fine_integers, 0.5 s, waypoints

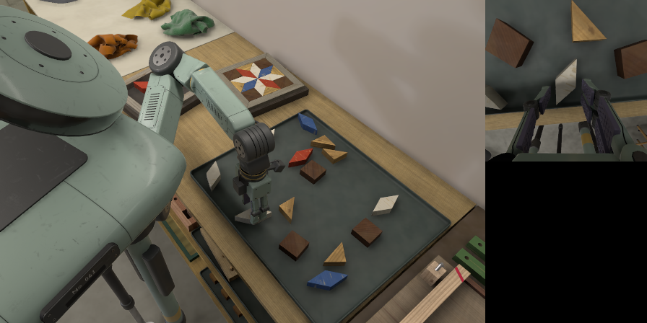R 400 -191 67, 0 0 -100, -45 -89 0, 51. Base. Camera -64 -473 882, 54 36 -76, 55 -83 -1
39982,-19103,6687,30561,-7262,11,5103,0,0,0

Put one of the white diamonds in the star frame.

40116,-19133,3762,30591,-7147,-14,5103,1,3,0
